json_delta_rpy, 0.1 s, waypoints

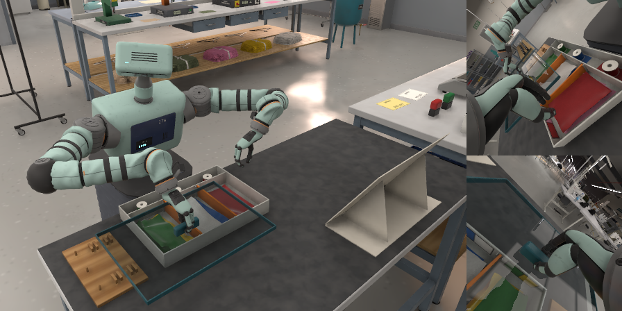R 574 -164 121, 2 5 -100, 100 -3 2, 12, tips 12 27 104, 16 51 106, 4 52 105. L 480 146 169, 0 0 -100, 3 100 0, 17, tips 12 -24 104, 18 -54 105, 3 -55 105. Base. Camera 1327 -636 856, -66 57 -50, 66 76 0

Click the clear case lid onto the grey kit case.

{"right": {"position": {"x": -7.6, "y": 3.2, "z": 0.5}, "rotation": {"roll": 0.0, "pitch": 0.3, "yaw": 0.1}, "grip": 0.00, "thumb": {"thumb_x": 3.4, "thumb_y": 28.0, "thumb_z": -13.3}, "index": {"index_x": 0.5, "index_y": -22.5, "index_z": -9.9}, "middle": {"middle_x": 0.1, "middle_y": -9.5, "middle_z": -4.2}}, "left": {"position": {"x": -0.5, "y": 0.2, "z": -0.1}, "rotation": {"roll": -0.2, "pitch": 0.5, "yaw": -0.1}, "grip": 0.21, "thumb": {"thumb_x": 0.0, "thumb_y": -0.2, "thumb_z": 0.0}, "index": {"index_x": 0.0, "index_y": 0.1, "index_z": 0.0}}, "base": {"forward": 0.0, "left": -0.7, "turn_left": 0.0}}
